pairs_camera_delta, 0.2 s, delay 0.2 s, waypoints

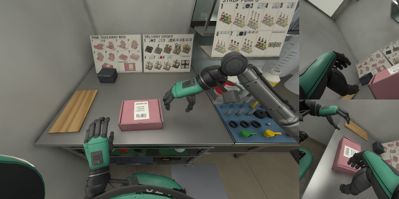R 115 36 408, 4 67 74, -98 -13 17, 60, tips 15 9 125, 21 85 125, 4 84 125, -12 85 122, -28 87 109. L -165 114 405, -13 -43 90, 12 89 44, 60, tips 15 -9 125, 21 -84 125, 4 -84 125, -12 -84 121, -28 -86 109. Base. Head 7 42. Camera 507, -1 -68 -74

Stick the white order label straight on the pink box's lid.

R: position x=+9 y=+0 z=-3 rotation rx=-0.8 ry=-0.2 rz=+0.6 grip=+1 thumb thumb_x=+0 thumb_y=-1 thumb_z=-1 index index_x=+0 index_y=+0 index_z=+0 ring ring_x=+0 ring_y=-1 ring_z=+0 little little_x=+0 little_y=+0 little_z=+0 | L: position x=+0 y=+0 z=+0 rotation rx=+0.0 ry=+0.0 rz=+0.0 grip=-1 thumb thumb_x=+0 thumb_y=-1 thumb_z=+0 index index_x=+0 index_y=-1 index_z=+0 middle middle_x=+0 middle_y=+0 middle_z=+0 ring ring_x=+0 ring_y=+0 ring_z=+0 little little_x=+0 little_y=+0 little_z=+0 | base forward=+0 left=+0 turn_left=+0.0 | head pan=+0.4 tilt=-0.2
